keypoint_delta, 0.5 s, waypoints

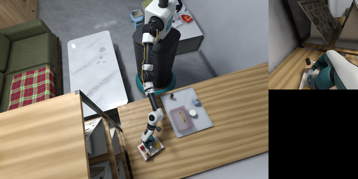R 10 1057 51, 30 69 -66, -91 0 -41, 5, tips 15 32 124, 15 60 126, 7 45 63, -11 43 56, -22 42 51. Base. Camera 1141, -9 90 43, 99 10 0

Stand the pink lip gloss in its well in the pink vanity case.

R500502501495500496505500501t501508498i501492498m500500501r500500500l500500500 B500500500
